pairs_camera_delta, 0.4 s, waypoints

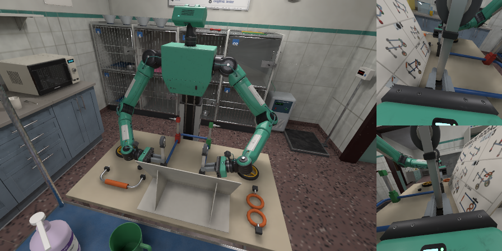R -139 188 951, 97 15 -17, -22 50 -84, 15. L 81 223 914, -94 14 32, 22 -50 84, 15. Base. Camera 761, 5 -85 -52

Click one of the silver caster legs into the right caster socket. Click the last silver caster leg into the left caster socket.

R: position x=+0 y=+0 z=+0 rotation rx=+0.1 ry=+0.0 rz=-0.1 grip=+32 | L: position x=+0 y=+0 z=+0 rotation rx=+0.0 ry=+0.0 rz=+0.1 grip=+32 | base forward=+0 left=+0 turn_left=+0.0
